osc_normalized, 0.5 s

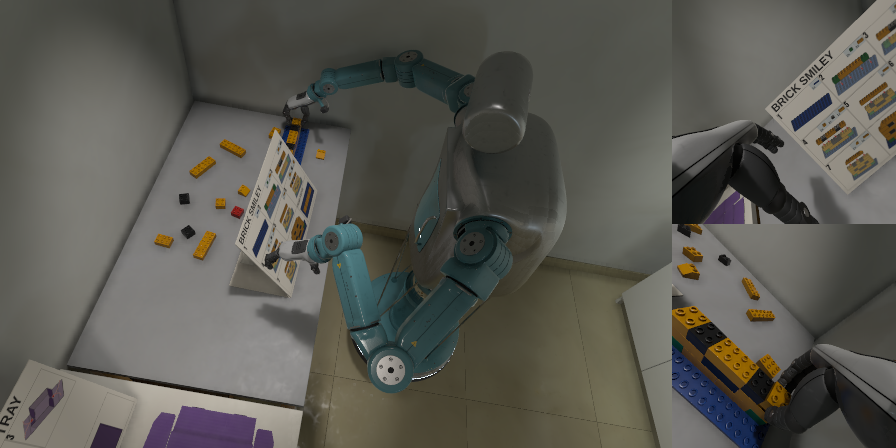R 598 -462 69, 1 -1 -100, 100 3 1, 27, tips 15 25 125, 20 66 125, 5 67 125. L 463 233 243, 0 0 -100, -100 0 0, 96, tips 15 12 123, 21 -106 124, 4 -106 125. Base. Camera 384 744 1232, 0 -56 -83, -98 -16 11

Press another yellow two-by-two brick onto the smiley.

[-0.010, 0.000, -0.079, 0.000, 0.000, 0.014, 0.77, 0.003, 0.036, -0.017, 0.001, -0.024, -0.011, -0.001, -0.023, -0.013, 0.000, 0.000, 0.000, 0.000, 0.000, 0.000, -1.00, 0.000, 0.000, 0.000, 0.000, 0.000, 0.000, 0.000, 0.000, 0.000, 0.000, 0.000, 0.000]
